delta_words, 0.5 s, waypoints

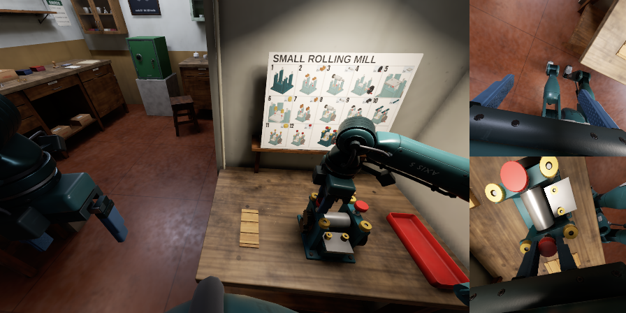R 233 385 292, 0 100 0, -24 0 -97, 28. L -251 282 146, 0 100 0, 99 0 12, 110. Base. Camera 552, 0 61 79, 100 0 0

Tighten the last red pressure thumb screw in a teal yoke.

R right 1 tipaway 0 open 11 L right 0
